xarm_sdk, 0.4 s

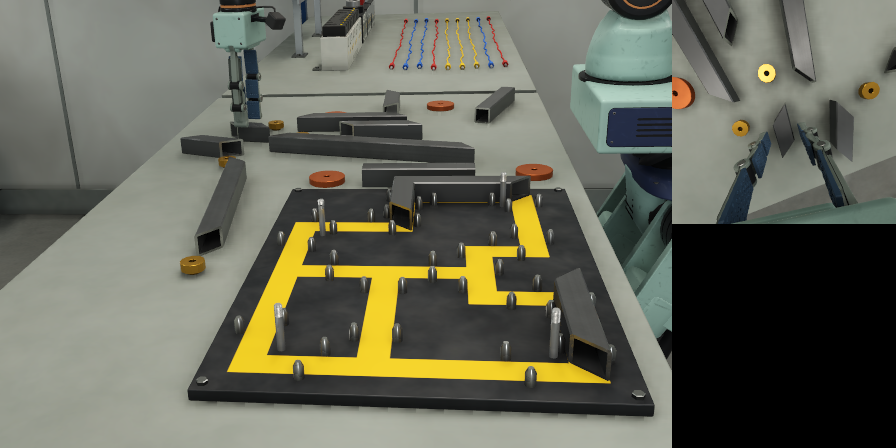R 678 -103 904, 0 0 -100, 19 98 0, 50. Base. Camera 324 1313 1251, 13 -92 -37, -99 -12 -5
arm.set_servo_cartesian([677.7, -103.3, 904.4, 179.9, -0.1, 169.3])
arm.set_gripper_position(307)
base.move(0.0, 0.0, 0.0)

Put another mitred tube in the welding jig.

arm.set_servo_cartesian([677.7, -103.3, 890.4, 179.9, 0.0, 169.3])
base.move(0.0, 0.2, 0.0)
